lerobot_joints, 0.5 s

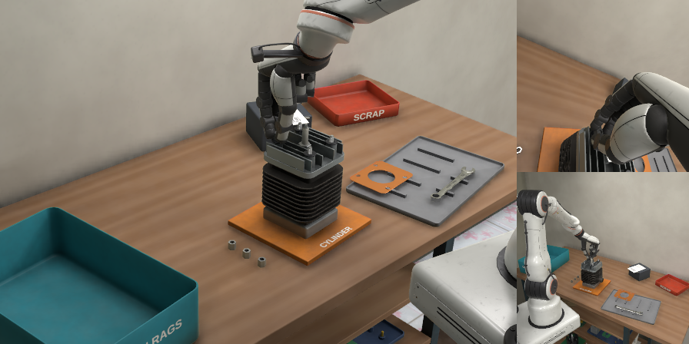R joints -34 -1 123 -54 43 61, 527 226 205, -1 -1 -100, 99 -15 -1, 1, tips 22 55 176, 34 78 178, 8 76 177, -14 60 80, -32 60 72. Torso joints 508. Base. Camera -661 964 904, 75 -44 -49, -49 -87 2
{"j1.pos": -34.0, "j2.pos": -0.7, "j3.pos": 122.8, "j4.pos": -53.5, "j5.pos": 43.4, "j6.pos": 61.1, "grip.pos": 1, "thumb_x.pos": 21.6, "thumb_y.pos": 54.9, "thumb_z.pos": 175.7, "index_x.pos": 33.9, "index_y.pos": 78.1, "index_z.pos": 178.3, "middle_x.pos": 8.5, "middle_y.pos": 76.0, "middle_z.pos": 176.6, "ring_x.pos": -14.5, "ring_y.pos": 60.3, "ring_z.pos": 79.5, "little_x.pos": -31.5, "little_y.pos": 59.9, "little_z.pos": 72.3, "t1.pos": 507.6, "forward.pos": 0.0, "left.pos": 0.0, "turn_left.pos": 0.0}

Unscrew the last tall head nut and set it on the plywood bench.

{"j1.pos": -31.4, "j2.pos": -3.6, "j3.pos": 124.2, "j4.pos": -46.4, "j5.pos": 37.0, "j6.pos": 50.0, "grip.pos": 6, "thumb_x.pos": 21.6, "thumb_y.pos": 51.2, "thumb_z.pos": 175.9, "index_x.pos": 34.1, "index_y.pos": 82.5, "index_z.pos": 178.5, "middle_x.pos": 8.4, "middle_y.pos": 80.8, "middle_z.pos": 176.6, "ring_x.pos": -14.3, "ring_y.pos": 60.3, "ring_z.pos": 79.8, "little_x.pos": -30.8, "little_y.pos": 59.4, "little_z.pos": 72.5, "t1.pos": 507.7, "forward.pos": -0.1, "left.pos": 0.1, "turn_left.pos": 0.0}
